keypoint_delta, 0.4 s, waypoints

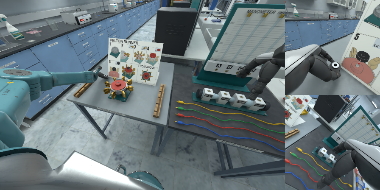R 354 219 250, 0 100 0, 34 0 94, 96, tips 15 -12 123, 21 106 124, 4 106 125. L -305 483 649, 49 71 50, 72 0 -70, 18, tips 15 -26 124, 15 -74 126, 6 -44 65. Base. Camera 1366, 0 74 68, 100 0 0

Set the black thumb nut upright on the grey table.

R500500500t500500500 L480467484483521475510522458t500494499i501505499m500500501 B500500500
